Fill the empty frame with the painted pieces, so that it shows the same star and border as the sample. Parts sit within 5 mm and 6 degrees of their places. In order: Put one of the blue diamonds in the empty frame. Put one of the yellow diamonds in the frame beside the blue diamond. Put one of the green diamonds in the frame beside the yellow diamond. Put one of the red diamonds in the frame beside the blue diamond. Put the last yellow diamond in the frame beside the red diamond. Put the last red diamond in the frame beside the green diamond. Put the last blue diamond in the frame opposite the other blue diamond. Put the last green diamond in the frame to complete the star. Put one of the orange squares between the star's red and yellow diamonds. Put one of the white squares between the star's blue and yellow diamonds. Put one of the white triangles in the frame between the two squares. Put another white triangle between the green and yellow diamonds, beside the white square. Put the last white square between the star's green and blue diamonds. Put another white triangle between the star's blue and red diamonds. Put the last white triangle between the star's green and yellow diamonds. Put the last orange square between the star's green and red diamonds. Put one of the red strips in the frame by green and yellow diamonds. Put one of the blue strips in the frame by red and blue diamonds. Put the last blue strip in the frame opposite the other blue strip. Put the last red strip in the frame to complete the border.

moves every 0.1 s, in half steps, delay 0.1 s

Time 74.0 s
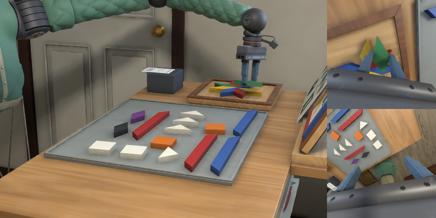C517 R458524550500600500438500422110e340502514 L576615692495599485433486427039e486544787

L530502578497446510500e495530516
L524508560497454510500
L515508539501464507500
L506510521501478504500
L501504507498490501500
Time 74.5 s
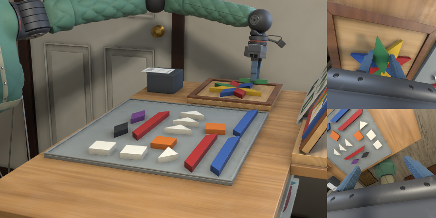C517 R458524550500600500438500422110e340503514 L582618707493598482466481408039e484549793

hold
L496494501500500500500
hold
L497496500
L497506500
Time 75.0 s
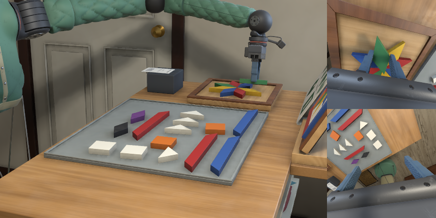C517 R458524550500600500438500422110e340503514 L582619707493598481468480408039e484549793

L496516501
L496518501
L494514499
L492508499
L490504500
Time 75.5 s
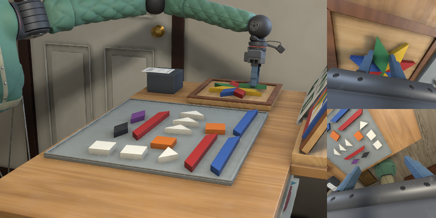C517 R458524550500600500438500422110e340503514 L581624707493598481468480408039e484550793

L493502501
L494500499500500500510
L494498499500500500508
hold
hold
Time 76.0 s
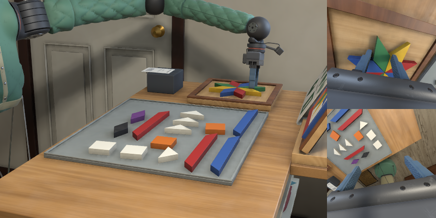C517 R458524550500600500438500422110e340503514 L580625707493598481468480408049e483551794

L497494500
hold
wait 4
L497486500
L495476496
L490468480
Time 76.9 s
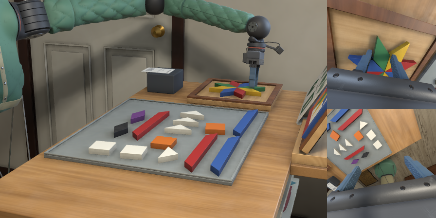C517 R458524550500600500438500422110e340503514 L580623707493598481468480408047e483551794

L482466461502498499500e517480469
L470472435504496499500
L461480417504494499528
L457490409504494499500
L456494405504494499500e531480438
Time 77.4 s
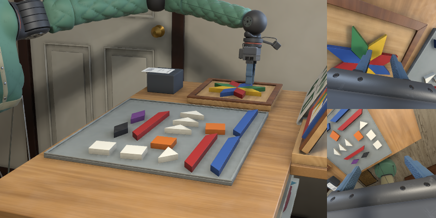C517 R457524550500600500438500422110e340503514 L573617689495599484471483406060e487546788

L458496403504494499500e531476433
L456494405504494499500e532482430
L456496405504494499500e532484424
L455496403504494499500e532482420
L457496402504494499500e531484415
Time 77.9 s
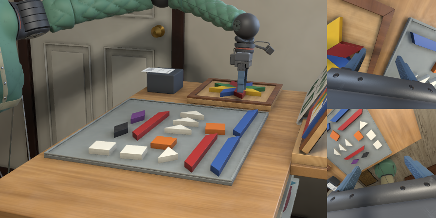C517 R458524550500600500438500422110e340502514 L562617663496599488476488404075e493540773

L455496403504494499500e528484412
L458496406506494498500e525484412
L456494405506494498500e525486408
L456494405504494499500e522488404
L456496405504494499500e520490401
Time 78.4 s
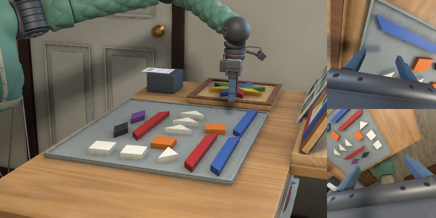C517 R458524550500600500438500422110e340502515 L551617637498600493482493402075e498535753

L458496403504494499500e516488397
L458496406503494498500
L456498405505494496500
L460500412506494498500e508498395
L464502424504494499500e505500405
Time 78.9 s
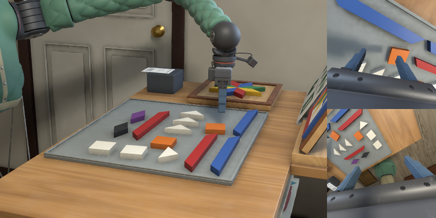C517 R458524550500600500438500422110e340502515 L541618613499600498487497401075e501531734

L473504442503496498500e502506425
L481508462502498499500e503512442
L488508479500498500500
L494504492500498500500
hold
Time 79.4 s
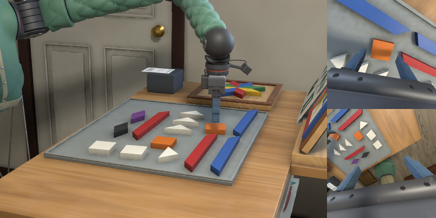C517 R458524550500600500438500422110e340502515 L536620602500600500490500400075e501530720

hold
hold
L497508500
L498520501
L498528501
L500526500
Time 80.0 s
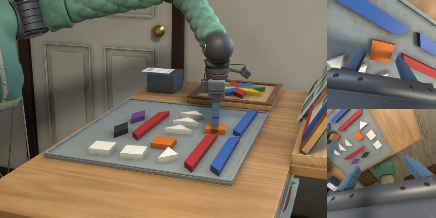C517 R458524550500600500438500422110e340502515 L537624602500600500490500400075e501533719

L497520500
L497512500
L497504500
hold
hold
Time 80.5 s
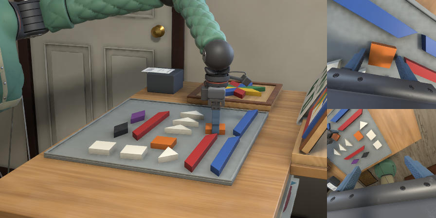C517 R458524550500600500438500422110e340502515 L537628602500600500490500400075e502535719

L497496500500500500473
hold
hold
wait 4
L498496501500500500490
hold
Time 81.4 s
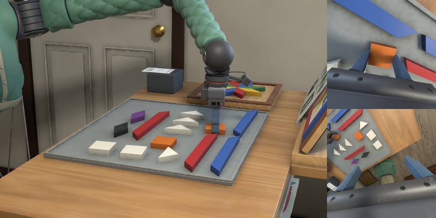C517 R458524550500600500438500422110e340502515 L537628602500600500490500400056e502535719

hold
hold
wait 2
L497486500e498498481
L496474501
L501456507
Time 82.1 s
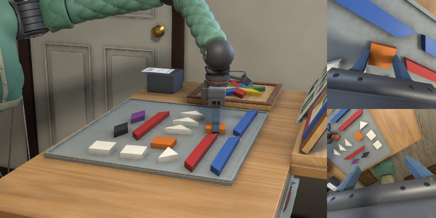C517 R458524550500600500438500422110e340502515 L537626602500600500490500400056e501533719

L508448519502502499500
L521450547502504499500
L534458573504506499500e498494540
L541474589504506499500e498500547
L544484593506508498500e498506547
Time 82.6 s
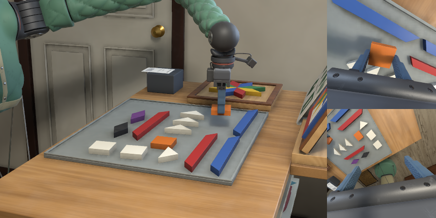C517 R458524550500600500438500422110e340502515 L544616616501600502487502401056e500529731

L545494594506508498500e498512547
L546496596506508498500e498516547
L546496598504508499500e498518547
L545494597504506499500e497516542
L546494598507506499500e497528545
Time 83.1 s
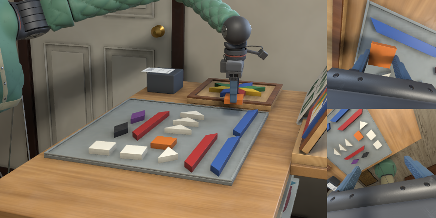C517 R458524550500600500438500422110e340502515 L557615642502600506479506402056e498531750

L545496594507508499500e499540541
L545498594506508498500
L546496596506508498500
L544496593504508499500
L541498589504508499500e494512525
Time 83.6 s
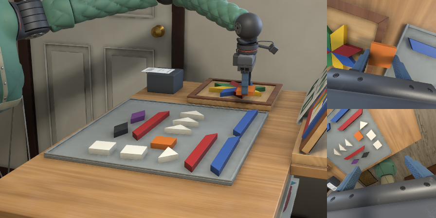C517 R458524550500600500438500422110e340502515 L570615668503599511472511405056e495538765

L534504577506506498500e497510515
L528504559506506498500e499510506
L517510538e504510495
L508510519502502499500
L501504507502502499500
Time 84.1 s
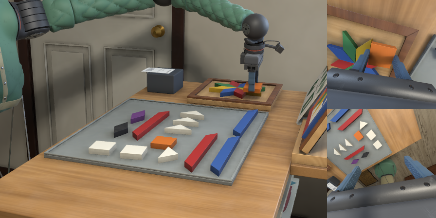C517 R458524550500600500438500422110e340503514 L577618682505599514468515406056e494540771

hold
hold
hold
hold
L497506500
L496516501
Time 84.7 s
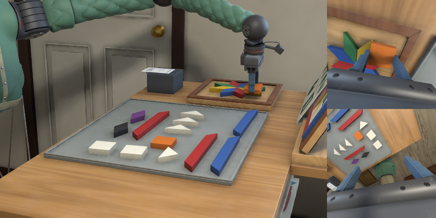C517 R458524550500600500438500422110e340502515 L577619683505599514468515407056e494540771

L497518502
L497514502
L495510504
L494506505
L495502504
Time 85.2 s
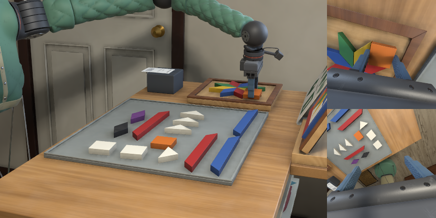C517 R458524550500600500438500422110e340503514 L576624683505599514468515407056e494542772

L496500501500500500510
L497496500500500500508
hold
hold
hold
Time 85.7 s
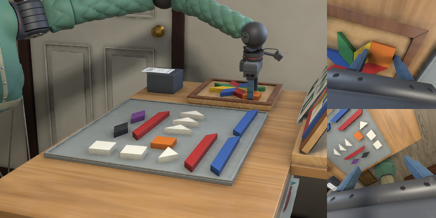C517 R458524550500600500438500422110e340503514 L576625683505599514467515407064e494542772

hold
L496486501
L493476498
L482468481
L469466460e510484467
L452474438498498501500e511482461
L440482423498498501511e514488453
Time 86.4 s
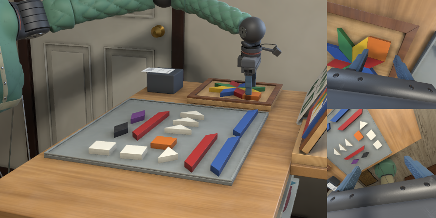C517 R458524550500600500438500422110e340502514 L572619678505599514468515407064e494539769

L433490413497498500500e517492447
L429494411496498501500e517492444
L427496410496498501500e518492438
L429496411e518494435
L429496408498496501500e517496431
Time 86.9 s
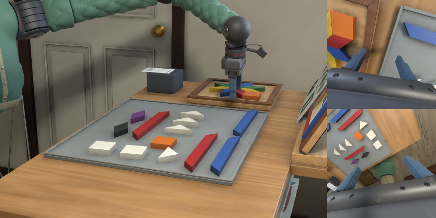C517 R458524550500600500438500422110e340502515 L554617654504599511469512406075e497535758

L429496408497496502500e516494427
L429496408496498501500e515494425
L429496411496498501500e514498426
L429496411e513500419
L431496411496498501500e511498416
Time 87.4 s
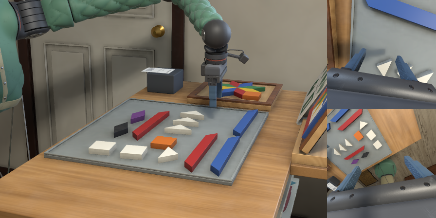C517 R458524550500600500438500422110e340502515 L536617629503600509472509404075e500532742

L430496410496496501500e508496415
L430496410e507500411
L429496408497498500500e505500408
L429496408496498501500e502502408
L427496410496498501500e499504407
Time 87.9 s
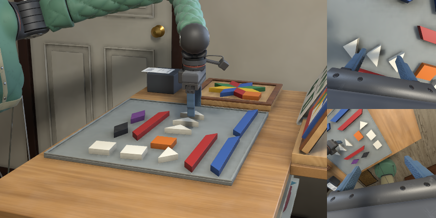C517 R458524550500600500438500422110e340502515 L519617607502600507474507404075e501530726

L431496411496498501500e497508408
L429496408496498501500e494508401
L429496408497496502500e490508399
L427496410e487510401
L431498414497498500500e484510404
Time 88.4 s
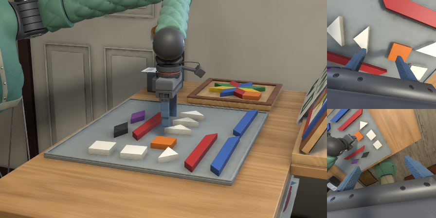C517 R458524550500600500438500422110e340502515 L499617580501600504477504403075e498529699

L431498414496498501500e482514405
L436500418496498501500e480518409
L444502427496498501500e479516418
L457506447497498500500e484520437
L471506466497498500500e490522455
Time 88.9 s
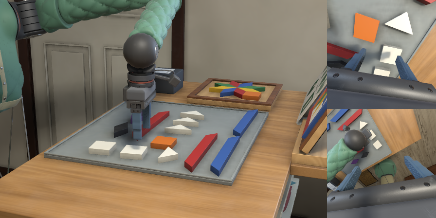C517 R457524549500600500438500422110e340502515 L483618558500600501479501402075e493529679

L482510481
hold
L498500501
hold
hold
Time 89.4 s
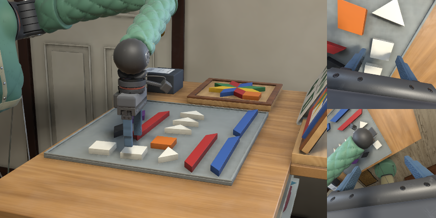C517 R457524549500600500438500422110e340502515 L479620554500600500479500402075e493531676

hold
hold
L501496504
hold
L501496504
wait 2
L498510501
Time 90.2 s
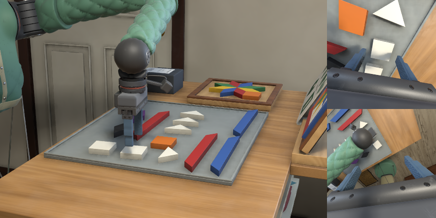C517 R457524549500600500438500422110e340502515 L480620555500600500479500402075e493530677

L501524502
L501530502
L500528503
L500520503
L500512503
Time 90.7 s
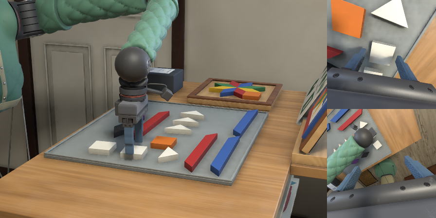C517 R457524549500600500438500422110e340502515 L480627555500600500479500402075e494535676

L498504501
Le496510485
L500498503
hold
hold
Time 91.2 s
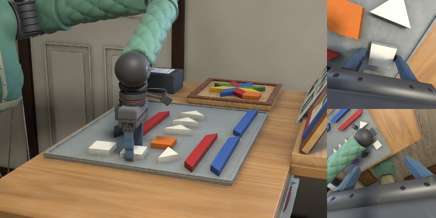C517 R457524549500600500438500422110e340502515 L480628555500600500479500402075e493535675

L500498503500498500473
hold
hold
L498496501
hold
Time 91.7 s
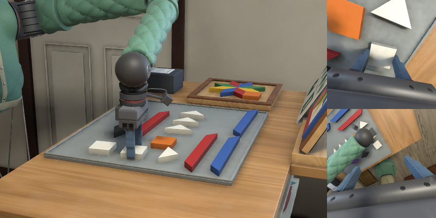C517 R457524549500600500438500422110e340502515 L480629555500600500480500402056e493535675

hold
hold
L500486503
L500474503
L503458510
L508448524500502500500
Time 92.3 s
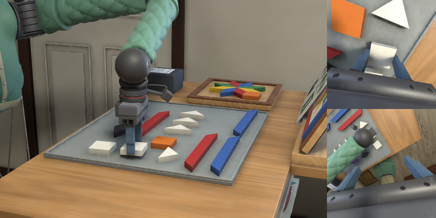C517 R457524549500600500438500422110e340502515 L480624555500600500480500402056e494533677

L520448552e510482543
L533460578502502499500e516484563
L542474597504502499500e519494574
L544488603e520502581
L545496604504502499500e519508587
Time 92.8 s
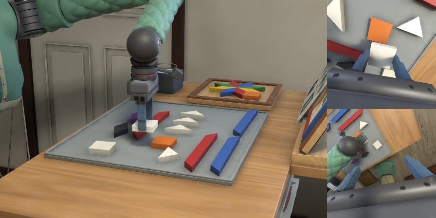C517 R457524550500600500438500422110e340502515 L489616576501600502478502402056e498527697

L546496601504504499500e515510582
L544496603e513510581
L544496603504502499500e508510579
L543498601504502499500e506512579
L542496599504502499500e503514579
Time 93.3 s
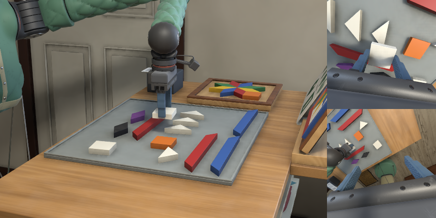C517 R457524550500600500438500422110e340502515 L502616603502600505476505403056e500527724

L543496601504504499500e500514578
L546498601e497516578
L544496603504502499500e494516578
L544496603504502499500e492518577
L542496599504502499500e489518574
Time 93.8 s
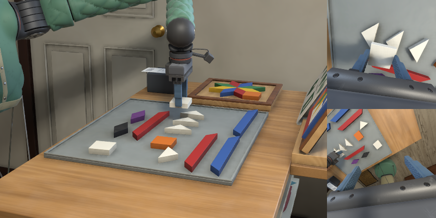C517 R458524550500600500438500422110e340502515 L514616631502600507473508404056e498530749

L543496601504502499500e486518574
L543496598503502498500e486522569
L543496601503502498500e483524569
L544496603504502499500e480522569
L544496603504504499500e479524564
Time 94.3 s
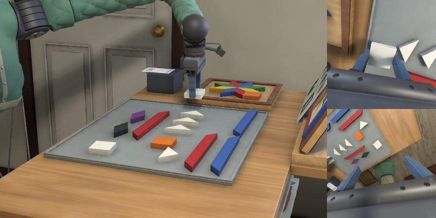C517 R458524550500600500438500422110e340503515 L526615658503599510471511405056e492535773

L543496601506504498500e478522560
L543496601e477528558
L542496597504502499500e479544557
L540500593504502499500
L533504578504502499500
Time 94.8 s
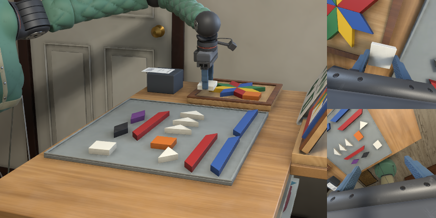C517 R458524550500600500438500422110e340502514 L538616685504599513469514406056e484545792

L526506563
L515508539502502499500
L509508521
L502504509502500499500
hold
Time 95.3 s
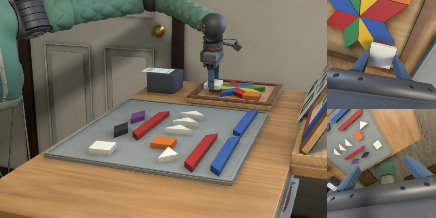C517 R458524550500600500438500422110e340503514 L543619695505599515468516407056e480548798

L497498500
hold
hold
hold
L496494498
L495494496
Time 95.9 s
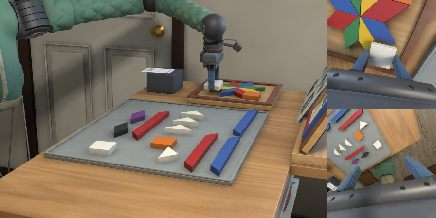C517 R458524550500600500438500422110e340502514 L543619695505599515468516407056e481548798

hold
hold
hold
L497508500
L497518500
L497520500
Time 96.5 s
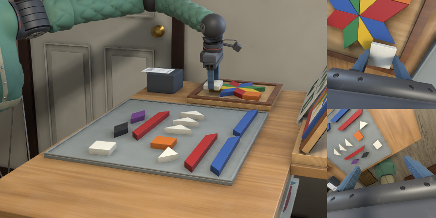C517 R458524550500600500438500422110e340502514 L542620695505599515468516407056e481549798

L500514500
L501508502
L501504502
L501502502
L500502500500500500510
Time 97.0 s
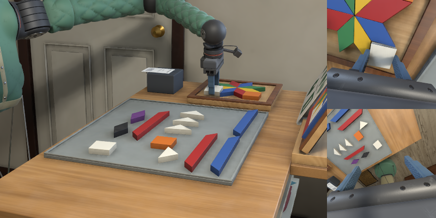C517 R458524550500600500438500422110e340502514 L543624695505599515468516407056e481550797

L498500501500500500508
hold
hold
hold
hold
L497486500
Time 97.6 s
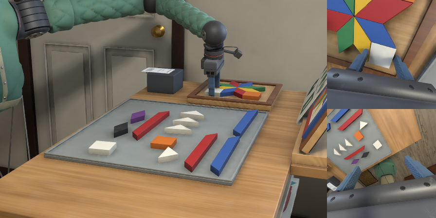C517 R458524550500600500438500422110e340502514 L543625695505599515468516407064e481550797

L496476495
L490468480e513484477
L484466459e520476464
L474470434497498500500e528472448
L465478413496496501494
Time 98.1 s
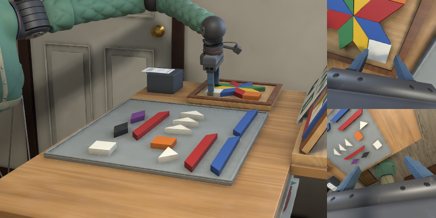C517 R457524550500600500438500422110e340503514 L541619689505599515468516407064e484546792

L462488403494496502500
L461494401494496502500
L461496401494496502500e536478419
L459496398493496501500e533474416
L461496401493496501500
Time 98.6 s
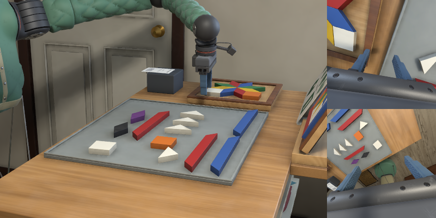C517 R458524550500600500438500422110e340502515 L532617662503599510472510405058e492539774

L461496401494496502500
L462496398494496502500
L463498400493496501500e526492409
L462500403493496501500e521488410
L462498405494496502500e520496408
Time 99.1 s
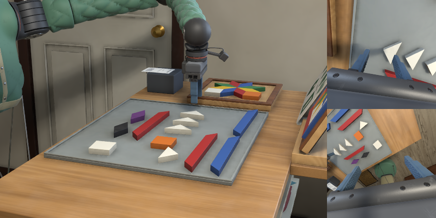C517 R458524550500600500438500422110e340502515 L522618635502600505475505403058e499536753

L468500423494496502500e515504425
L476504440493496501500e512506440
L482506461e508508455
L487508477e507510467
L494504489498500501500e506512478
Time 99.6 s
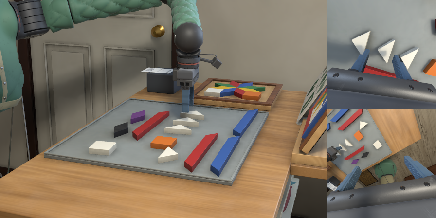C517 R458524550500600500438500422110e340502515 L516619619501600500478501402058e501536741

L498498497e503506485
hold
hold
L497510500
L498522501
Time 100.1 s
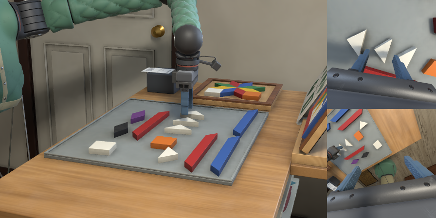C517 R458524550500600500438500422110e340502515 L516620618500600500478500402058e501536741

L498530501
L498526501
L497518500
L497512500
L496506501
